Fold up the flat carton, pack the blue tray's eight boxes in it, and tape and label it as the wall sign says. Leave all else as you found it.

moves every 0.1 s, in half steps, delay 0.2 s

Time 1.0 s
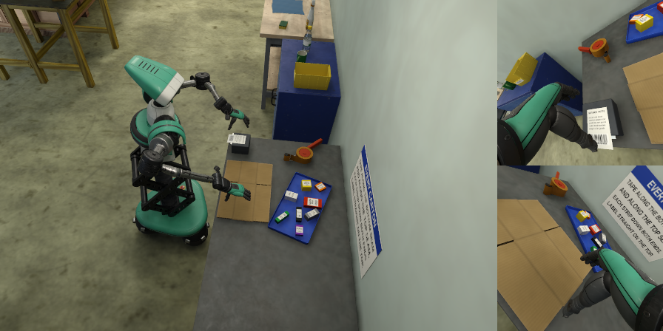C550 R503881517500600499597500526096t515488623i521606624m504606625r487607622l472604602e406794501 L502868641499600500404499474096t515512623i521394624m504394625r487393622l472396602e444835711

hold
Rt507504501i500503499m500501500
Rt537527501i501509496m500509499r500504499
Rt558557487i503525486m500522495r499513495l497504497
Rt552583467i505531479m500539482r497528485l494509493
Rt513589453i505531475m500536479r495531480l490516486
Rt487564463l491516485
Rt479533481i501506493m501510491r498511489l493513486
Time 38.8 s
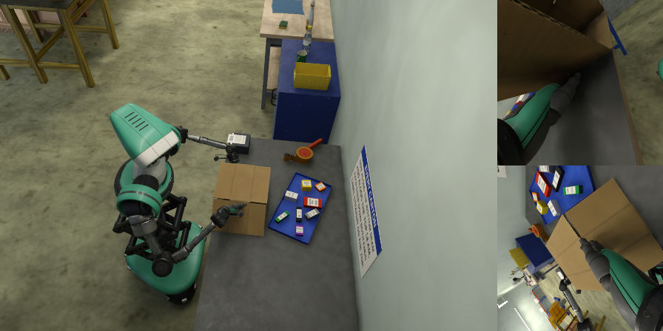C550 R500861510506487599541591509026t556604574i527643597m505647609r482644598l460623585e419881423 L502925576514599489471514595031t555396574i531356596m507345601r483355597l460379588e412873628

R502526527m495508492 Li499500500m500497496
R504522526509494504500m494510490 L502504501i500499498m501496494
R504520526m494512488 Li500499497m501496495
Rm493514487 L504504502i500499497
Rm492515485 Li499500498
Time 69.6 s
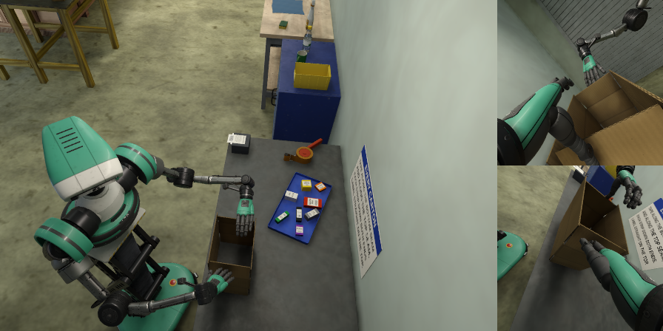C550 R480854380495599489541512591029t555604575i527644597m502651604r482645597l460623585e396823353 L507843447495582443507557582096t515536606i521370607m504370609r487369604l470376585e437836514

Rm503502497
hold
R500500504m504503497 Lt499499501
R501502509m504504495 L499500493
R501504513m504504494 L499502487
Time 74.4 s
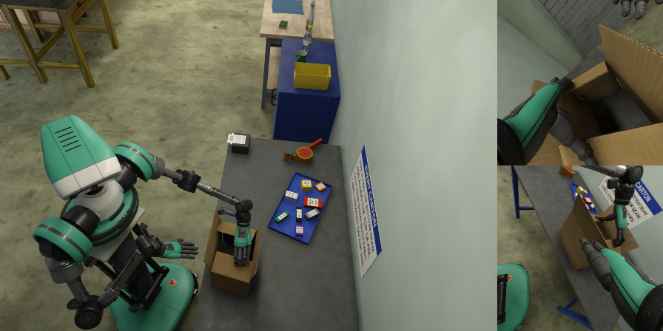C550 R435849414490599495589511544030t555604575i526644597m504654602r482645597l460623585e368842355 L506863433503600496509504600096t515538605i521370607m504368607r488369605l470376585e446832505

R512504488 Lm501508506
hold
hold
Lm501508507
R509504495
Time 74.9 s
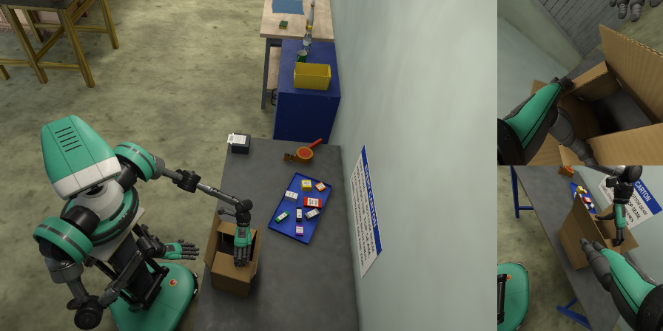C550 R436849413490599495589511544030t555604575i526644597m504654602r482645597l460623585e367841354 L506863433503600496509504600096t514538604i521370607m504368607r488369605l470376585e446832505

R518506499499502502500 Lm502509507
R531508504
R550510510500506500500
R563512515502506501500 Lt501490508
R567512511502506501500 Lm501510507
R565510499 Li500503503
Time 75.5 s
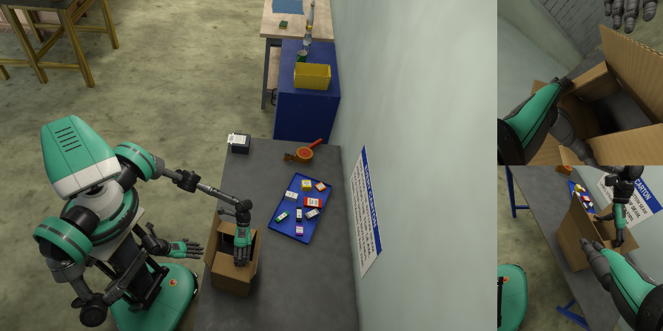C550 R443850417489599495590512541030t555604575i526644597m504654602r483645598l460623585e374842358 L506863433503600496508504600096t514538604i521370607m504369607r488369605l470376585e446832505

R562514491m500500499r498502497 Lt505491508m503510507r501502501
R558522490m499501498l500501499 Lt511491508i503503503
R555530493m498502497r497505495 Lt516492508m506509506
R554538495r496509491l503502498 Li504503502r501499499
R551546497m497505493l503502498 Lt528494509i503501501m507507504r501498499
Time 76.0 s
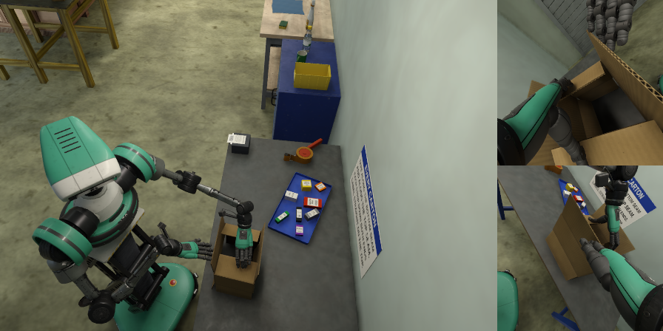C550 R455852415494600495593507537027t555604575i526644597m506648608r485636606l456621586e379841361 L508865432503600499508501600096t495535603i520372609m499371610r486371606l470376585e447832503

R550552499m497507491l507502499 Lt533494508i500498498m508505502
R548558500m496508489r495512487l508501500 Lt538495508i499497497
R514504502500500504500m495509488r494513486l509501501 L514508502499498502500t541495508m506504501 B500500500
R513504501499500502500m495510486r494515484l507499503 Lt543494507m504503501
R513502501m495511485r494515483l506498504 Lt539494504m502502500
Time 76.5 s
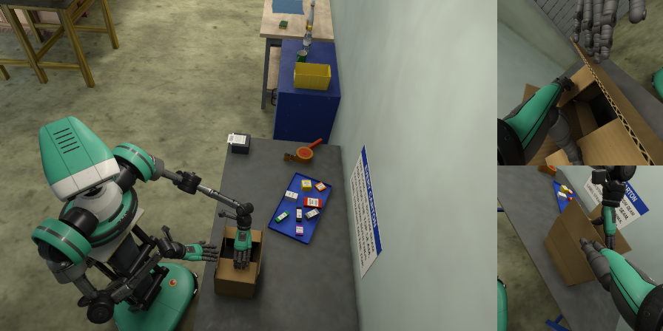C550 R459854415502600496594499535026t555604575i526644597m504647610r482639603l461626581e376842360 L509864431504600502513498599096t510534608i521371607m507373611r487369605l470376585e448830502

Rm499509486r498512484l499497503 Lt526494501m502501500
Rm501507488r499511485 Lt523495501m501501500
Rm501508488r500511485l496498501 Lt520495500m501501500
Rm502506491 Lt518496500m500501500
Rm502506493l499500500 Lt516496500m499500500
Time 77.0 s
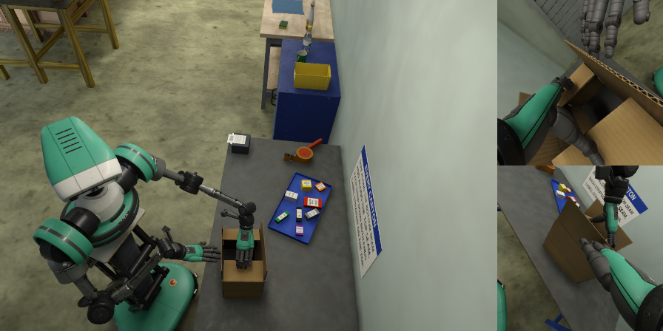C550 R459855415499600496594502535030t555604575i526644597m502653598r477646596l461623585e377841361 L509864431504600501512498599096t523535607i521371607m507372609r487369605l470376585e448830502

Rm503505494 Lt512497500
Rm503505495r503507489 Lt510497501m499500501
Rm503505496r504506490 L490520502499496502500t509497501m499500501
Rm503504497 Lt508497501
R504494495499492502500m503504497r505505492 Lt507497501m500500501
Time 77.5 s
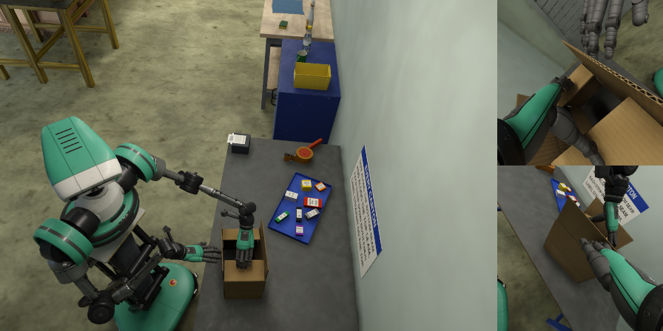C550 R459855414499600496594503535031t555604575i526644597m503655597r479648593l460623585e377841361 L509864431504600501512499599096t522536607i521371607m504370608r487369605l470376585e448830502

R500492485500486504500m503504496r505505492 Lt506497501
R494488472499480508500m502503497r505504493 Lt505498501
R490486461498476510500m501503497 L496518505497496501500t503498501
R487484453497474512500m500503497r501503494 L497514507491496501500t501499500
R486486455499474513500m498497505r499499500 L498508510485498500500t500499500m499502501
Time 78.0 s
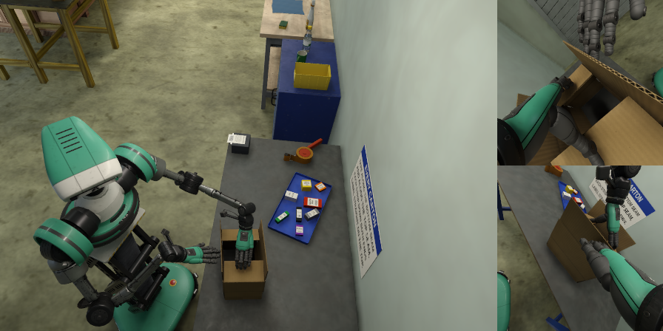C550 R458853408494600495588508548032t555604575i526644597m507659594r485650591l460623585e377839357 L508864431504600500512499599096t522535606i522370606m505369608r487369605l470376585e448830502

R489488465498478510500m498494508r498496505 L500502511478498500500t498500500i499501501
R493492475500486506500m498495506r497496505 L502500512476498501500t496500500
R496496488500492504500m499497503r498498502 L502500512478498502500t495499500i500501502
Rm500499501r499499500 L501502507482498501500t495498501i500502502
Rr500499500 Lt495498501
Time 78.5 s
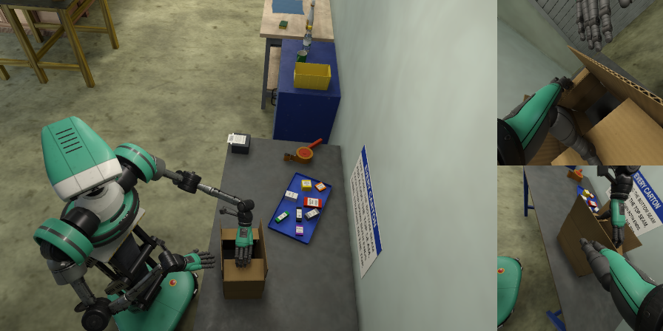C550 R455850401488599493579513560030t555604575i526644597m504654601r483643601l460623585e377836351 L508862431504599486511514598096t518538605i521369606m504369608r487369605l470376585e445833506

Rr500499500 L501506503494500500500t496498501
Rr499504495 Li501503502m500502500
hold
Lt498498501
Rr500504495
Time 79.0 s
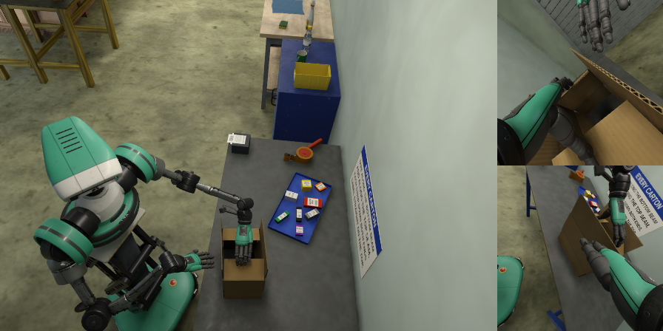C550 R455850401488599493579514560030t555604575i526644597m505653602r483641602l460623585e377835351 L508862431505598483510516598096t514537605i521370607m504371608r487369605l470376585e444834506

R499500502 Lm500499500
R498500506
R497500507 Lt500498501
hold
Li499503501
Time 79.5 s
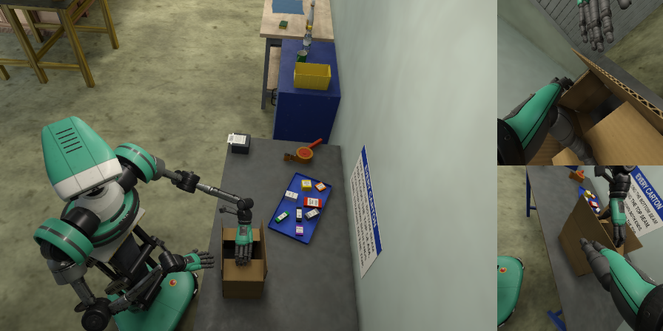C550 R454850402488599493579514560030t555604575i526644597m505653602r483642601l460623585e377836351 L508862431505598483510516598096t514537605i522370607m504370608r487369605l470376585e444834506

hold
hold
L502498501504500502500t501499501
L504490500512498503500
L510478498520496504500i499502502
R500500500 L514474497526492506500t501500500
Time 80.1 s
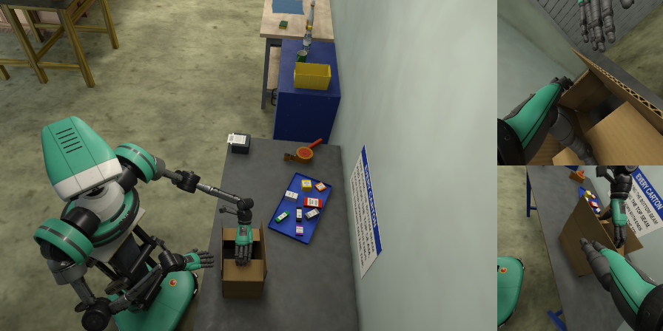C550 R455850402488599493579514560030t555604575i526644597m505653602r483642601l460623585e377836352 L509860431504599489509511599096t514536606i521370606m504370608r487369605l470376585e445833506

L525478497519484506500
L531492498508476506500
L529510499500480504500
L520524500499486502500
L509536499
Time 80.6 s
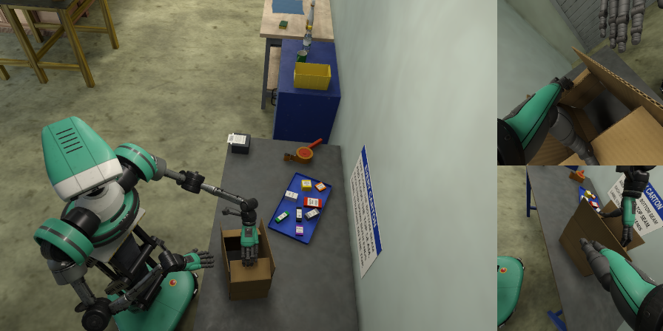C550 R454850402488599493579514560030t555604575i526644597m505653602r483642601l460623585e377836351 L515858431499600499495501600096t515536606i521369606m504369608r487369605l470376585e450828501

L502546501500498500500t500500501
L499554502i500505503
L498562504i500506504m500504502
L498564506
L498564506i500505504m500503503
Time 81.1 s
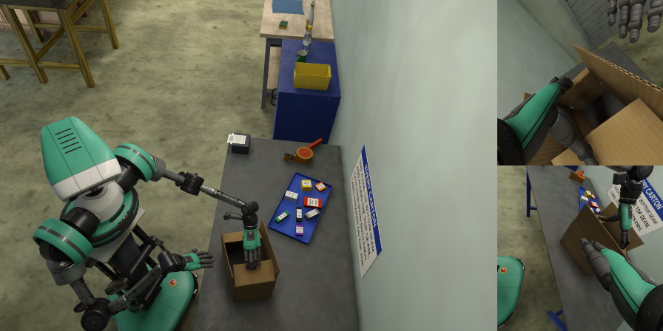C550 R454850402488599493579513560030t555604575i526644597m505653602r483642601l460623585e377836351 L515862429501600498493502600096t514536606i521369606m504369607r487369605l470376585e450829500

L497564507
Lt503500501m501502503
Li501504504
Lt504500502
R508502501 L497558507t505499502m501501503
R502502501 L497552507
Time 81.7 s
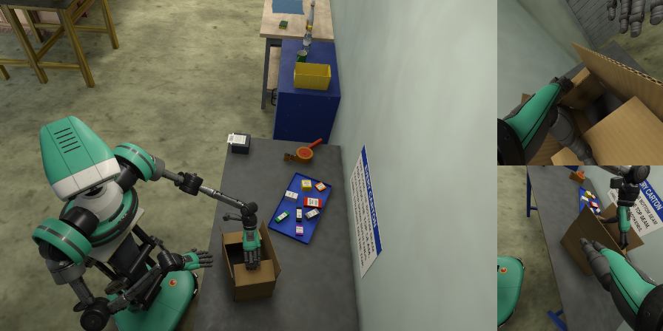C550 R453850402488599493579513560030t555604575i526644597m505653602r483642601l460623585e377836352 L516863429502600497493503600096t513537606i520370607m504370608r487369605l470376585e449829499

R496502500 L497542507i502504503
R485502500 L497528507t505499501
R473502502 L498512506t505499501m501501502
R466500503 L498496506
R464500504 L496484505
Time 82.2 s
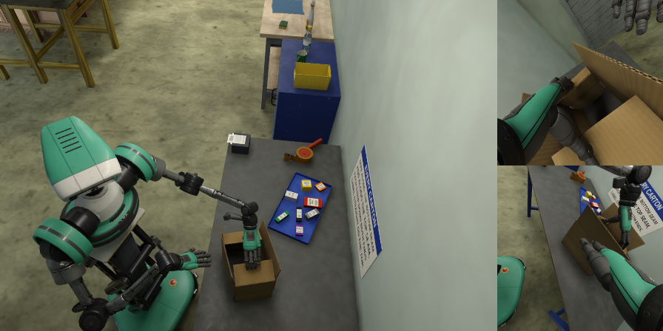C550 R449850403488599493579513560030t555604575i526644597m505653602r483642601l460623585e374837350 L515863429500600497493503600096t517536607i522370607m505369608r487369605l470376585e449829500

R471500503 L492482503504506502500t499500500
R480500502 L488486504502510501500t497500499i499503502m499501501
R490500502 L487494501500514500500
L485498500500516500500i499501501m499500499
L485500500500516500500m500500499
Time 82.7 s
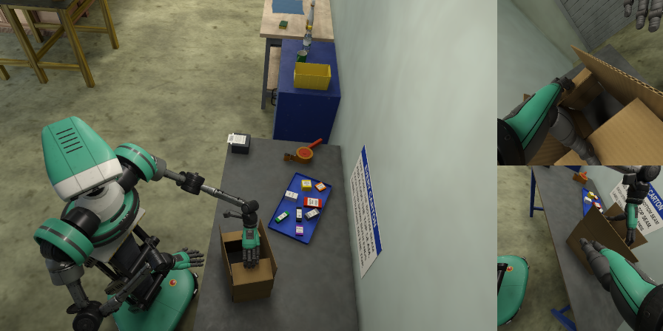C550 R443850403488599493579513559030t555604575i526644597m505653602r483642601l460623585e369837349 L513860430500600498500502600096t516536606i522372609m504370610r487369605l470376585e450828500

R500500500 L484500502500516500500t499500500i499500500m500499498
L481502503500516500500
L480502500500518500500t499500501
L482502501500518500500i503501500
L484500502502518501500t498499501
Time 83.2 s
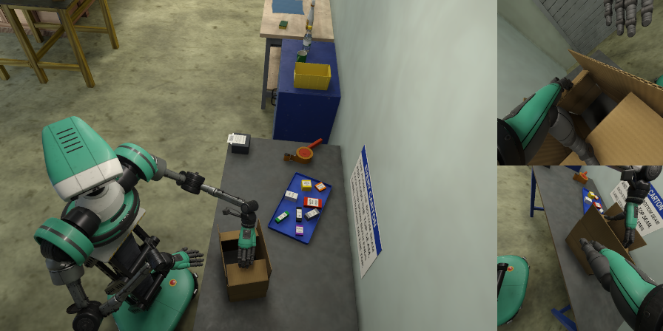C550 R443850403488599493579514560030t555604575i526644597m505653602r483642601l460623585e369837349 L509859430500600498514502599096t517537606i518371607m504370608r487369605l470376585e450828501

L484500502502518501500i504501500
L483502504500518500500t497499500i504501501
L483502504500518500500t496499500
L483502504500518500500i504501501
L486500503500514500500t497499501i504502502
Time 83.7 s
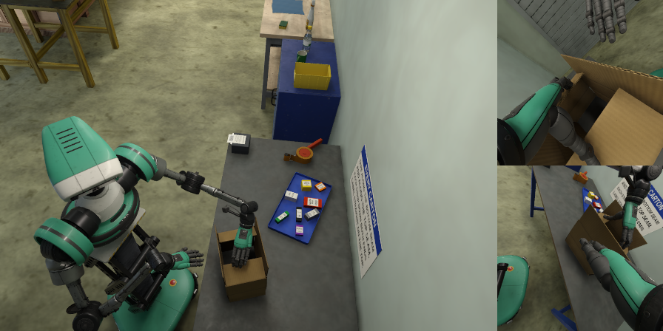C550 R443850403488599493579514560030t555604575i526644597m505653602r483642601l460623585e369837349 L505859431499600499526502596096t516537606i520370606m504369608r487369605l470376585e450828501

L490502502500510500500
L495502502
hold
L499500502500502500500t501500500
Lt502500500i500503502
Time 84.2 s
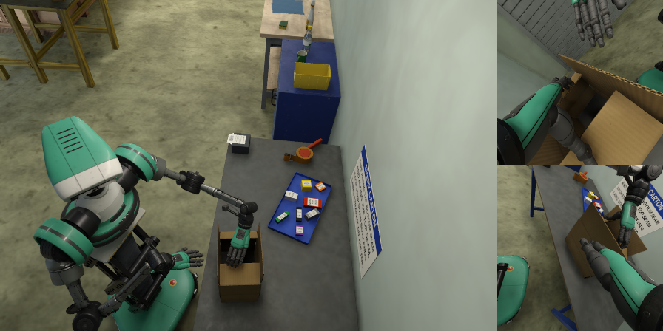C550 R443850403488599493579514559030t555604575i526644597m505653602r483642601l460623585e369837349 L503859431499600499533501594096t512536606i523369606m504369608r487369605l470376585e450828501

hold
Lt503500500i500504503
R500498500 Li500504503
R498498499 Li499504503
Lt502500500
hold
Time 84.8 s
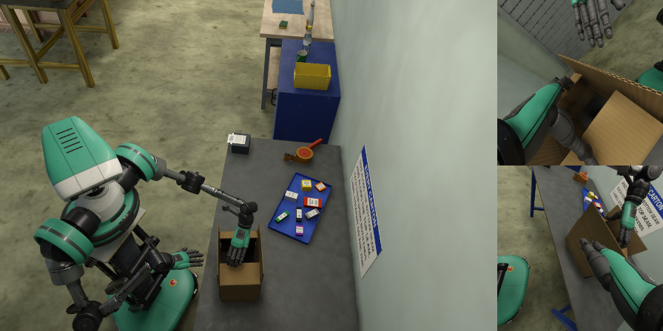C550 R443850403488599493579514560030t555604575i526644597m505653602r483642601l460623585e369837349 L503859431499600499534502594096t514536606i522370607m504369608r487369605l470376585e450828501

Lt502500500
hold
L499494502
L499478502
L501460503
L502446501
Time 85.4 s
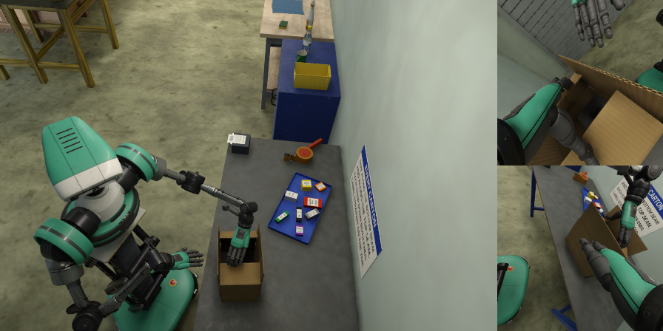C550 R443850403488599493579514560030t555604575i526644597m505653602r483642601l460623585e369837349 L503858431499600499534502594096t516537606i521371608m504369608r487369605l470376585e450828501

L504452500500492500500
L511466494500482500500t499500500i500498498
L519486491500472500500
L522496488500464500500
L525500487500462500500i500499499
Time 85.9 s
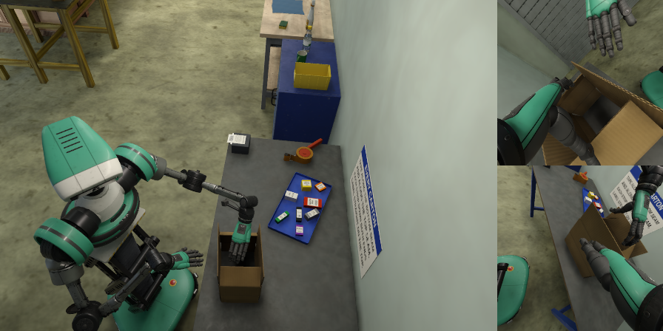C550 R443850403488599493579514560030t555604575i526644597m505653602r483642601l460623585e369837349 L505848431500600499523501597096t516537606i521372608m504369608r487369605l470376585e452826501

L525500487500462500500
L522500488500464500500
L517502490500470500500
L512500492500480500500
hold
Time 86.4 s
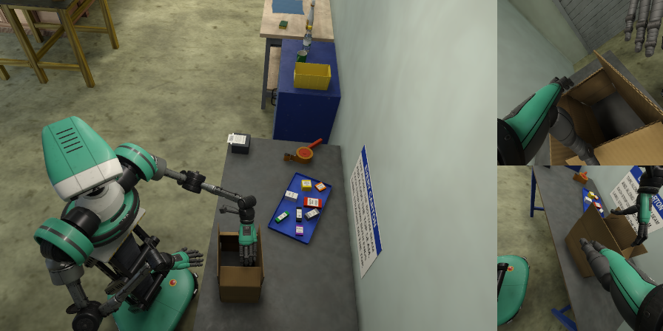C550 R443850403488599493579514560030t555604575i526644597m505653602r483642601l460623585e369837349 L511849427500600499492501600096t516536606i521371607m504369608r487369605l470376585e451827501

hold
L498500499500500500500
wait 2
L500506496500498500500
L501512492501496498500
L501524492
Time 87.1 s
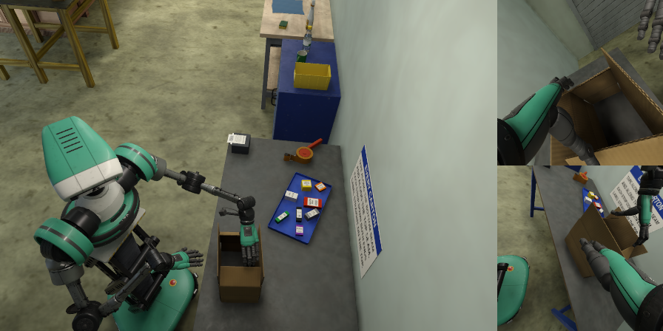C550 R443850403488599493579514560030t555604575i526644597m505653602r483642601l460623585e369837349 L512849427499600499487501599096t516536606i521371607m504369608r487369605l470376585e451827500

L501530492503498499500
L500532496502502501500
L499532497502506501500
L500532500500508500500
L500528500500510500500t499500500
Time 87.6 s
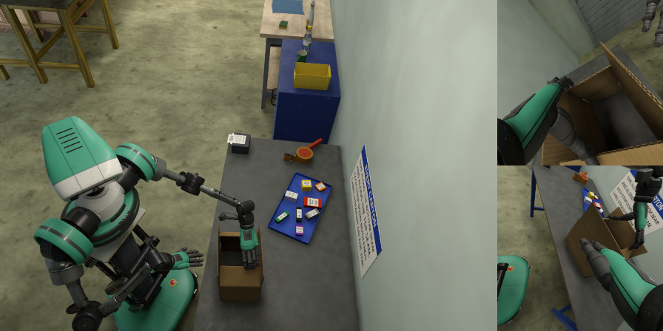C550 R443850403488599493579514560030t555604575i526644597m505653602r483642601l460623585e369837349 L512855425500600500487500599096t516537606i521371607m504369608r487369605l470376585e450829499

L501528503500510500500m500501501
L500528504
L502526505500504500500
L500518504
Lt499500500
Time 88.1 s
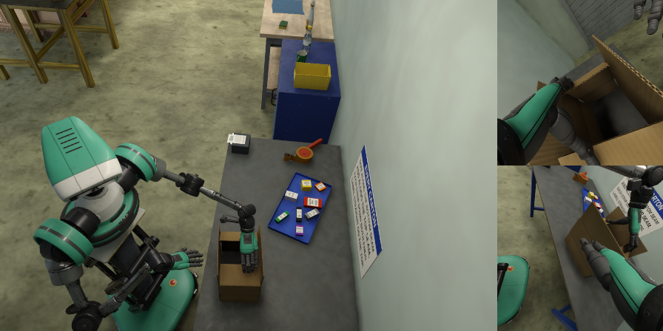C550 R443850403488599493579514560030t555604575i526644597m505653602r483642601l460623585e369837349 L512861425500600500493500600096t515536606i521370606m504369607r487369605l470376585e450829498

Lm500501502
Lt499500500
hold
Lm501501501
hold
L501508503499504502500
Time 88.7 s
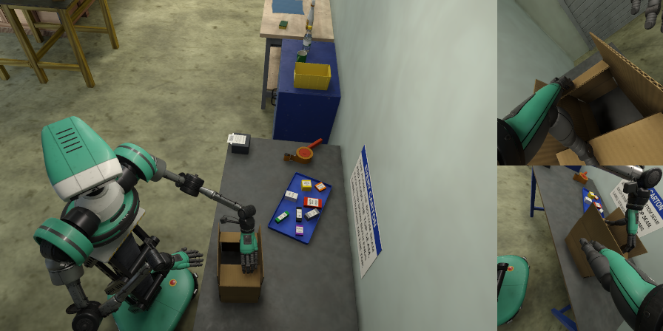C550 R443850403488599493579514560030t555604575i526644597m505653602r483642601l460623585e369837349 L512861425501600500493500600096t515537606i521370607m504369609r487369605l470376585e449830499

L502510501500506500500
L502510501502506501500
L502512501502506501500m501501500
L502512501501508503500m502501500
L500512500500508500500
L499514502502508501500
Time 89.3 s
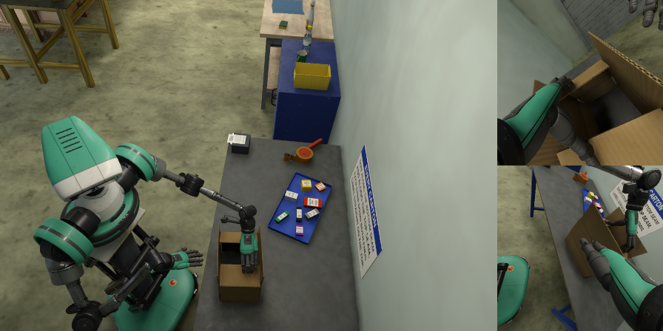C550 R443850403488599493579514560030t555604575i526644597m505653602r483642601l460623585e369837349 L512862425500600500497500600096t517537606i521370607m503371608r487369605l470376585e450829498

L501516503502508501500t496499501m503499501
L501518503502508501500t495499501
L499520502
L499522502501508503500t494499500m504498500
L499524502
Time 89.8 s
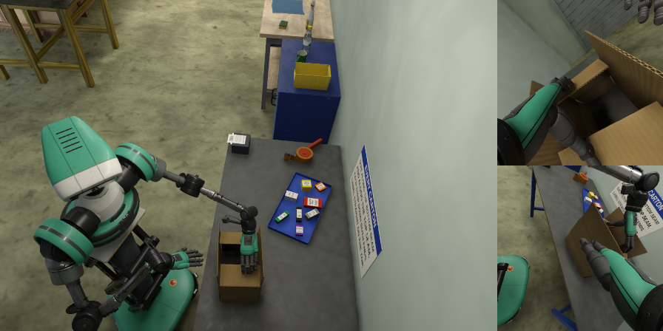C550 R443850403488599493579514560030t555604575i526644597m505653602r483642601l460623585e369837349 L513864425501600500501500600096t517537606i521370607m503371608r487369605l470376585e450829497

L501524503t494499500
L501524503500506500500
L501526503t494498501
L498530504
L501500503499502502500t495498502
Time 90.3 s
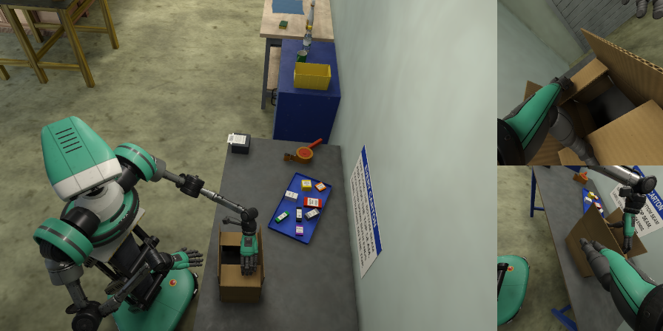C550 R443850403488599493579513560030t555604575i526644597m505653602r483642601l460623585e369837349 L513866424501600500502500600096t515537605i521371607m504369608r487369605l470376585e450829496

Lm503501501
Lt497498502i501500501
hold
Lt498498502m501503502
Lm501504502
